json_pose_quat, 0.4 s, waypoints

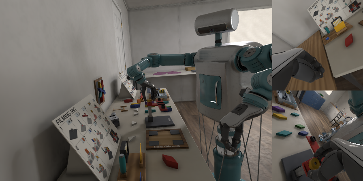R 462 -172 168, 2 0 -100, -97 -25 -2, 39, tips 15 20 124, 24 74 126, 6 74 125. L 407 483 154, 0 0 -100, -100 -1 0, 0, tips 14 -44 124, 24 -51 125, 6 -53 125. Base. Camera 797 906 454, -22 -96 -19, -97 24 -8
{"right": {"position": [0.462, -0.172, 0.168], "rotation": [0.004, -0.789, 0.614, -0.008], "gripper": 0.039, "thumb": [0.015, 0.020, 0.124], "index": [0.024, 0.074, 0.126], "middle": [0.006, 0.074, 0.125]}, "left": {"position": [0.407, 0.483, 0.154], "rotation": [0.002, -0.709, 0.705, 0.001], "gripper": 0.000, "thumb": [0.014, -0.044, 0.124], "index": [0.024, -0.051, 0.125], "middle": [0.006, -0.053, 0.125]}, "base": [0.000, 0.000, 0.000]}

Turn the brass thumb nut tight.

{"right": {"position": [0.462, -0.173, 0.168], "rotation": [0.005, -0.788, 0.615, -0.010], "gripper": 0.031, "thumb": [0.015, 0.025, 0.124], "index": [0.024, 0.068, 0.126], "middle": [0.006, 0.069, 0.125]}, "left": {"position": [0.407, 0.482, 0.154], "thumb": [0.015, -0.047, 0.123], "index": [0.024, -0.048, 0.125], "middle": [0.006, -0.051, 0.125]}}
